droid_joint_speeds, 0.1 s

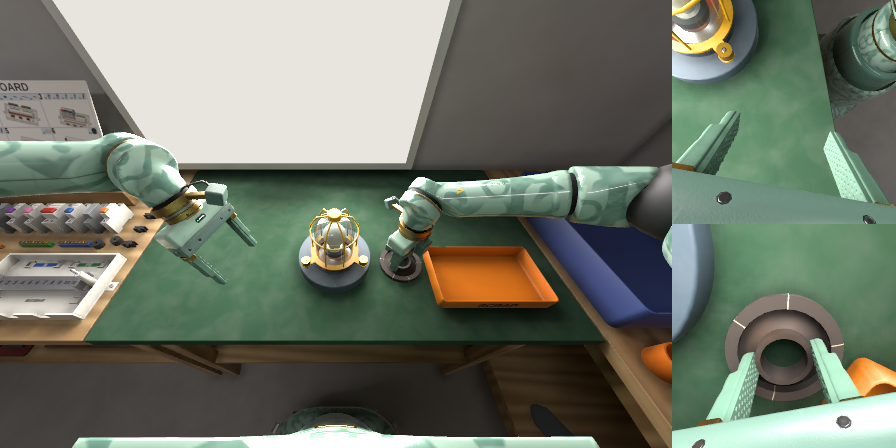R joints 97 35 -113 100 -120 79 5, 479 -171 25, 1 -1 -100, 65 -76 2, 49. L joints 123 57 -125 118 -80 69 -85, 398 194 155, -16 -40 -90, -93 37 0, 80. Torso joints 294. Base. Head 0 49. Camera 162 0 526, 66 0 -75, 0 -100 0

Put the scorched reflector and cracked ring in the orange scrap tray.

[0.24, 0.08, 0.05, 0.20, 0.09, 0.20, -0.04, 0.64, 0.00, 0.01, 0.00, 0.01, -0.01, 0.00, 0.01, 0.27, 0.000, 0.000, 0.000, 0.00, 0.00, 0.00]
